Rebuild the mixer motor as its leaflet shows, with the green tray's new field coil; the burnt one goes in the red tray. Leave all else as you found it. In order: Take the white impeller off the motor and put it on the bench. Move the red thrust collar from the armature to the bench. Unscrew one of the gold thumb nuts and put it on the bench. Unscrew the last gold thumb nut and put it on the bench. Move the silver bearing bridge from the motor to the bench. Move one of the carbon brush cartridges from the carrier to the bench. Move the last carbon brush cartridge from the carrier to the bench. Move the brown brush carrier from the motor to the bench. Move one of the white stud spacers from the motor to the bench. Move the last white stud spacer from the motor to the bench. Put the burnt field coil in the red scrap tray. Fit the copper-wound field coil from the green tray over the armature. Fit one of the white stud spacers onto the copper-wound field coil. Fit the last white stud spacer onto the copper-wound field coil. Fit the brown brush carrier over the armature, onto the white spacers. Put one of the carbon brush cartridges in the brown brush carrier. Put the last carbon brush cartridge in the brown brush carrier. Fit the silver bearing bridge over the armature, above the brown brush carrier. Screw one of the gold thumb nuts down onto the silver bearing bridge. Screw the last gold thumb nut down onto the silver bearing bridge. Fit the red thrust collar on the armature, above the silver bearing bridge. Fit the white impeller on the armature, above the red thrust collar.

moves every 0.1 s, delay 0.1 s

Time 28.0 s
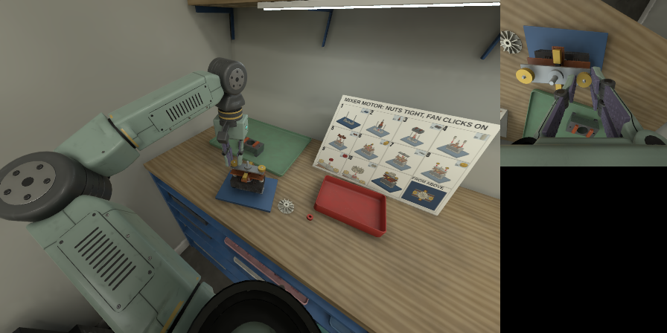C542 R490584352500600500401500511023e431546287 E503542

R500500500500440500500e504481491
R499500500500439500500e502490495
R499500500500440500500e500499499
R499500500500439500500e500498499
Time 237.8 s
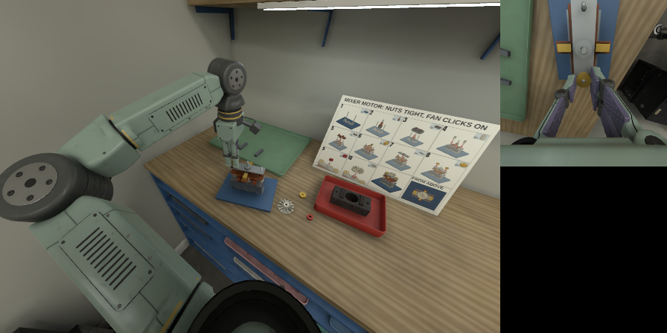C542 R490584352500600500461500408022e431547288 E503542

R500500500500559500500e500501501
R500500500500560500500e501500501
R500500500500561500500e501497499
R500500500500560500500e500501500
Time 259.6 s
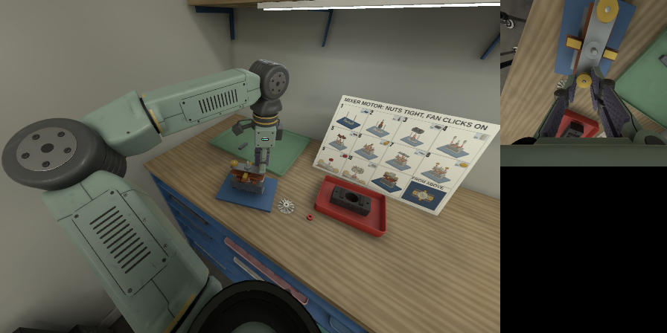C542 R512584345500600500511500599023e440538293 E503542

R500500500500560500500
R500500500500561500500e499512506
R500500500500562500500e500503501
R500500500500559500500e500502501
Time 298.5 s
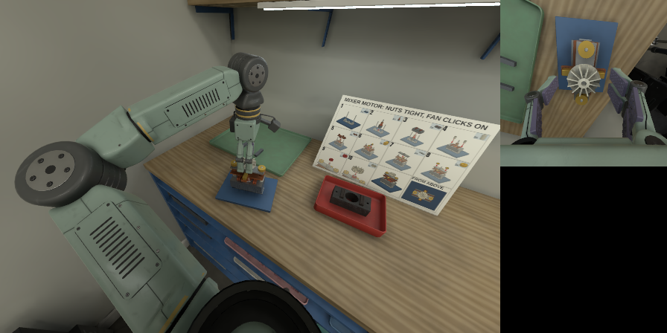C542 R501581349500600500479500402081e435546293 E503542

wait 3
R500497500
R500492500
R500487493
R501484482
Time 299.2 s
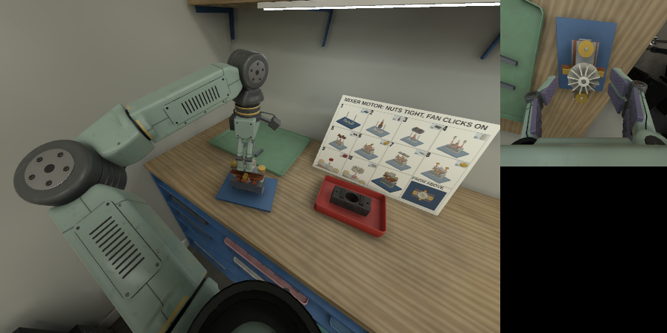C542 R501579348500600500479500402080e435545293 E503542

R501482469
R501483459
R500486457
R501489461
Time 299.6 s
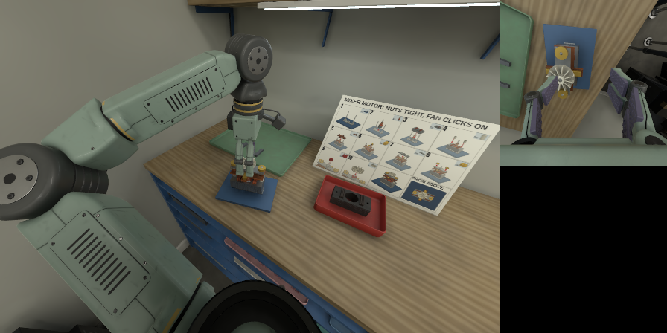C542 R501572334500600501479500402080e433541286 E503542

R501492471
R500495480
R500497486
R500498492
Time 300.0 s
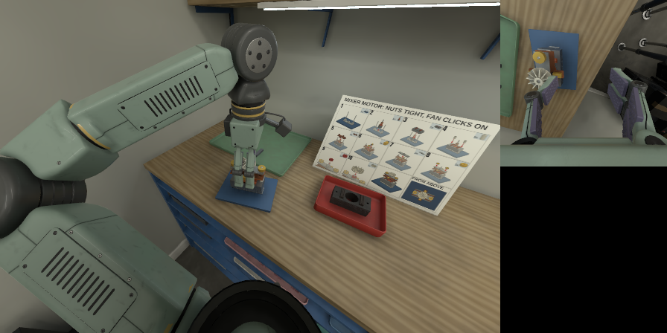C542 R502569323500600501479500402080e430540279 E503542

R500499496
hold
hold
hold
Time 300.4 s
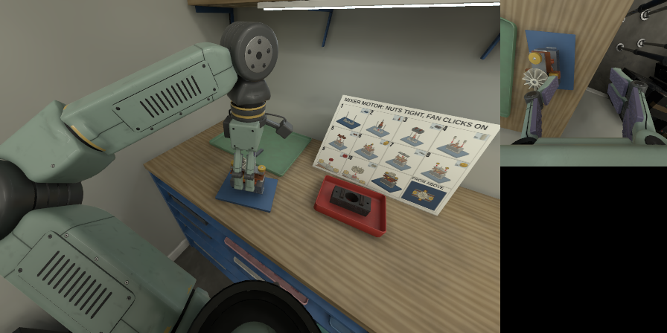C542 R502568321500600500479500402080e429540278 E503542

hold
hold
hold
hold
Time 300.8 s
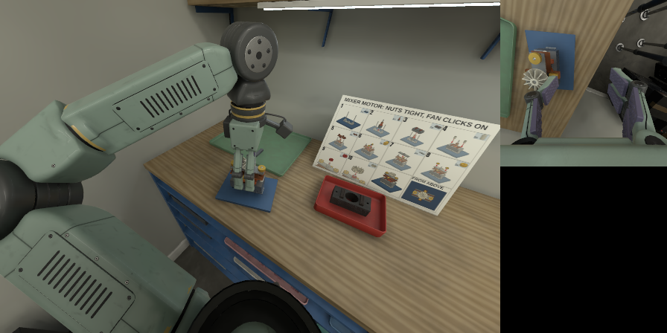C542 R502569321500600500479500402080e429540278 E503542

hold
hold
hold
hold
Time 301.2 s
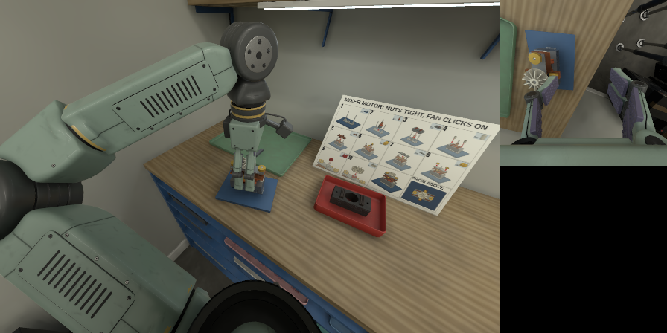C542 R502569321500600500479500402080e429540278 E503542

done
